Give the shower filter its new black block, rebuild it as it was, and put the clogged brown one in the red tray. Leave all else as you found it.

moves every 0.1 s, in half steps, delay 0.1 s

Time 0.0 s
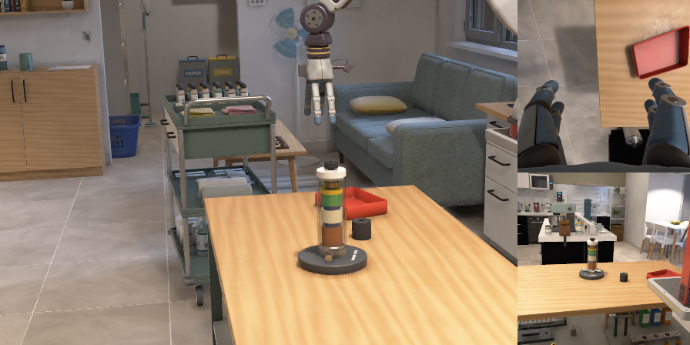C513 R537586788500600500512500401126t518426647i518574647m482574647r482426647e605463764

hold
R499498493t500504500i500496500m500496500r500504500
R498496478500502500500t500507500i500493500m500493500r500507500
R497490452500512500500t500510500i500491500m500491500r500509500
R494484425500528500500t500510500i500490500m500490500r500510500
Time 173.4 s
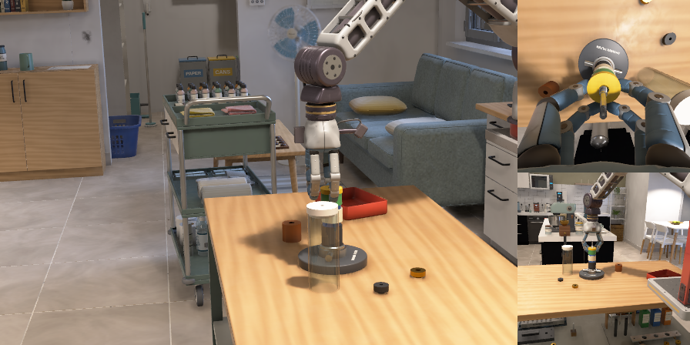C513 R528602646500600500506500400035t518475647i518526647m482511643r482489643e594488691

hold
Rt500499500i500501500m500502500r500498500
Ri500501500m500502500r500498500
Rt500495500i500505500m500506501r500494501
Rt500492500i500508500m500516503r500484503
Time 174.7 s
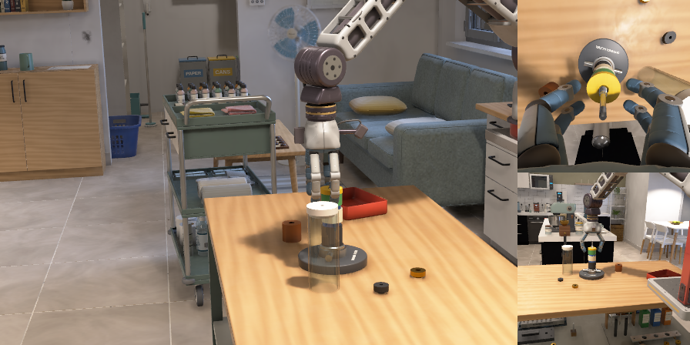C513 R528601646500600500505500400065t518459647i518540646m482540647r482460647e594487691

R500436500
R500418500
R500410500
R506416497500498500500
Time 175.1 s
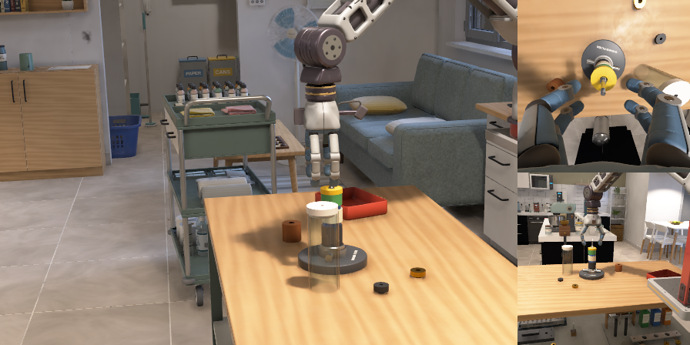C513 R528588646500600500505500400065t518459647i518541647m482540646r482459647e598481694

R518430489500494500500
R535450479500488500500
R555472464501480498500
R572494454501472498500
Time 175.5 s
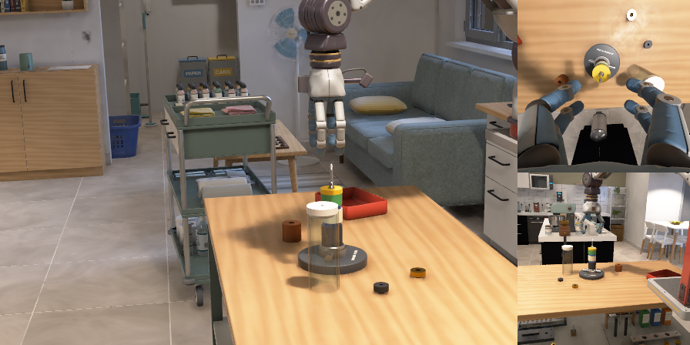C513 R532575644500600500511500401065t518459647i518540647m482540646r482459647e604474694

R586520446500466500500
R589544445500464500500
R584562446500462500500
R573578452500462500500
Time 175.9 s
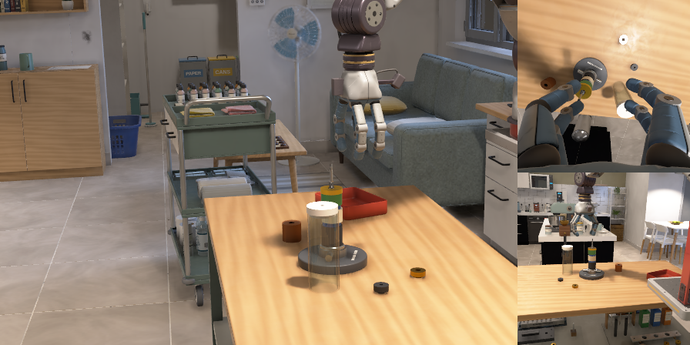C513 R549580633500600500533500406065t518459647i518540647m482540646r482459647e611472688

R568586458500462500500
R558596464500462500500
R547602469500462500500
R537608475500462500500
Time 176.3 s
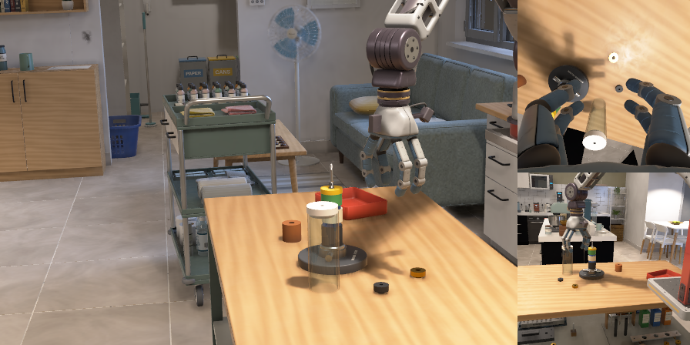C513 R562598625500600500557500418065t518459647i518540647m482540646r482459647e613479679

R530610480498462499500
R522606485498466499500
R514598492500474500500
R507578495500484500500
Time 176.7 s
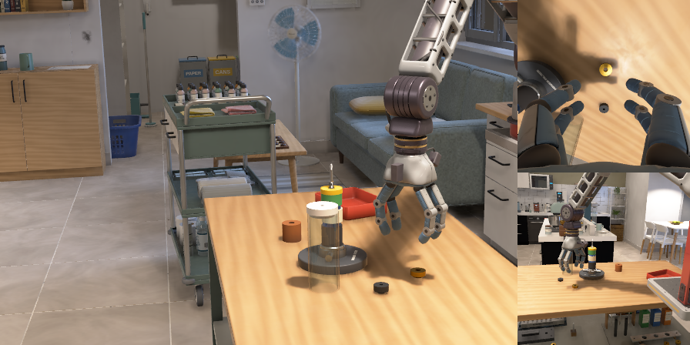C513 R568620621500600500576500435065t518459647i518540647m482540646r482459647e610491671

R504552498
R500528500
R500512500
hold
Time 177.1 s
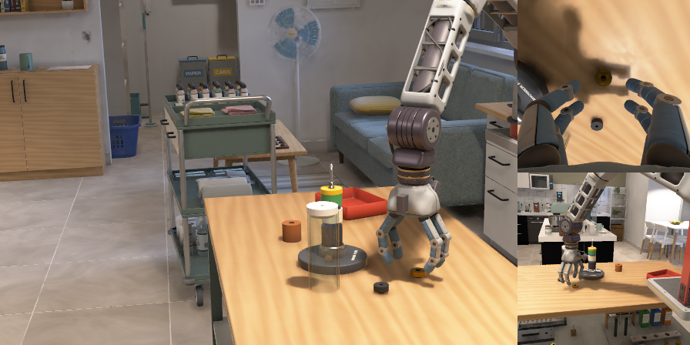C513 R568629621500600500579500438065t518459647i518540647m482540646r482459647e608495668

hold
R500500500
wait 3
R500504500t500504500i500497500m500496500r500503500
R500510500t500507500i500493500m500493500r500507500
R500520500t500510500i500490500m500490500r500510500
